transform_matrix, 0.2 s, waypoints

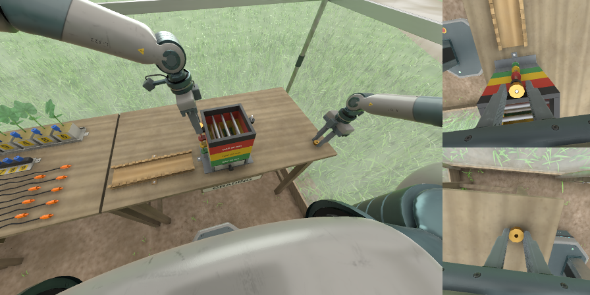R 457 -640 20, 1 16 -99, -100 7 0, 30. L 521 -30 243, 0 -14 -99, 100 0 0, 40. Base. Camera 124 -21 657, 55 -14 -82, -25 -97 0
right matrix: -0.066 -0.998 0.011 0.457 -0.986 0.067 0.156 -0.640 -0.156 -0.001 -0.988 0.020; gripper: 0.030
left matrix: 0.003 1.000 0.001 0.521 0.990 -0.003 -0.138 -0.030 -0.138 0.001 -0.990 0.243; gripper: 0.040
base: 0.000 0.000 0.000

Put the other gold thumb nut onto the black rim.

right matrix: -0.066 -0.998 0.012 0.458 -0.986 0.067 0.156 -0.640 -0.156 -0.002 -0.988 0.025; gripper: 0.000
